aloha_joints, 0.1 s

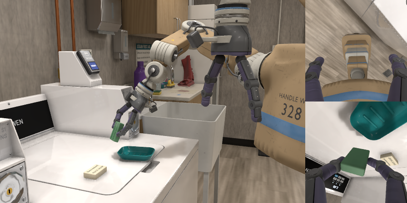R joints -19 118 12 123 -51 -16 41, 421 -491 1019, 54 -19 -82, 1 98 -21, 39, tips 0 -27 145, 0 28 146. L joints 155 -16 -130 76 -34 72 -72, 346 -4 1181, 0 0 -100, 0 -100 0, 126, tips 0 75 146, 0 -74 147. Torso joints 509. Camera 692 425 1286, -40 -90 -18, -92 40 0
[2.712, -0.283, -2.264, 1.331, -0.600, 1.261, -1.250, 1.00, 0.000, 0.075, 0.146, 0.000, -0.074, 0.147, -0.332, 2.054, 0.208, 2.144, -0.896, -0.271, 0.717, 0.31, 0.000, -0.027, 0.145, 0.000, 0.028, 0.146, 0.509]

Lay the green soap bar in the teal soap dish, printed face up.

[2.712, -0.284, -2.265, 1.330, -0.599, 1.260, -1.250, 1.00, 0.000, 0.075, 0.146, 0.000, -0.074, 0.147, -0.252, 1.988, 0.161, 2.324, -0.969, -0.400, 1.055, 0.19, 0.000, -0.011, 0.140, 0.000, 0.003, 0.138, 0.509]
